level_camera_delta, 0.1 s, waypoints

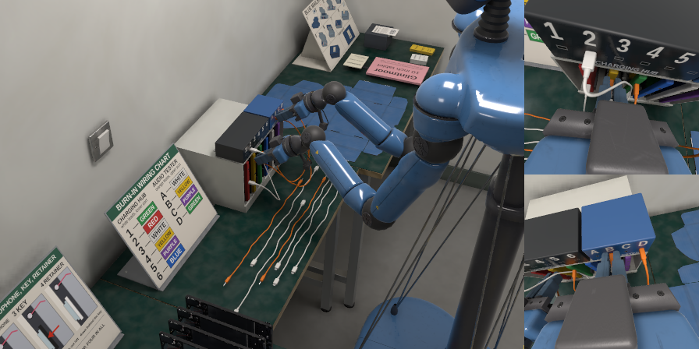R 57 1157 1795, -73 59 33, 42 0 91, 8. L -14 1226 1644, -73 60 33, 41 0 91, 8. Base. Camera 1395, 0 62 79, 100 1 0

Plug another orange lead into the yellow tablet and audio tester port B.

R499499501501500502509 L498499500500500501509
